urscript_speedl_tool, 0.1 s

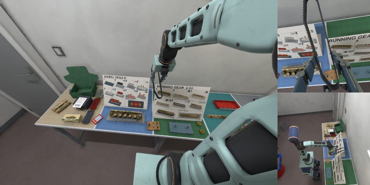R 120 369 477, -1 93 38, 100 -1 5, 48. Base. Head 6 46. Camera 747, 0 72 70, 100 0 0

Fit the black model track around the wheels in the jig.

speedl(in_tool([0.010, -0.211, 0.011, 0.23, -0.13, -1.23]), a=5)
rq_move(184)
set_base([0.000, 0.000, 0.00])
set_head([0.00, 0.00])
